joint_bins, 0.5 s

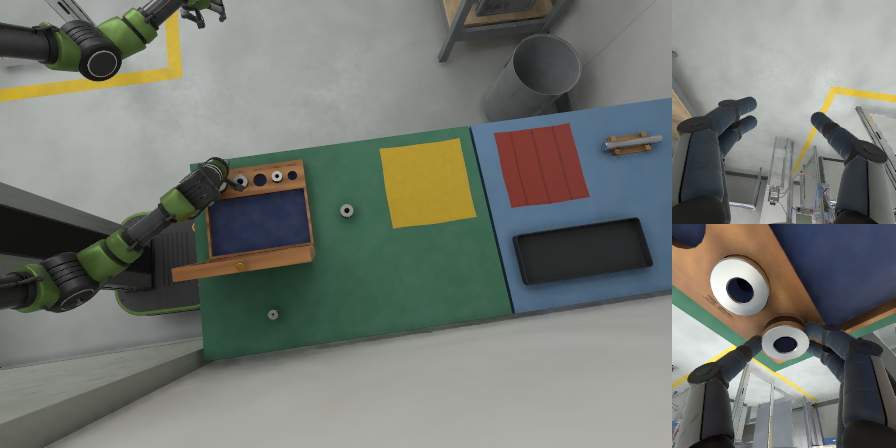R joints -33 10 82 32 -63 149, 445 108 44, -21 12 -97, -48 -88 0, 43, tips 0 -30 145, 12 30 146, -12 30 147. L joints 39 29 63 -35 -111 -38, 462 638 97, 6 29 -95, -100 -3 -8, 60, tips 0 39 146, 12 -38 147, -12 -38 147. Torso joints 758. Base. Camera 751 -274 1111, 3 20 -98, 99 -12 0

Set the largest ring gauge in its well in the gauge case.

128 128 127 128 129 127 84 128 114 131 128 141 131 128 141 132 128 128 128 128 128 128 121 128 128 128 128 128 128 128 128 128 128 128 128 128
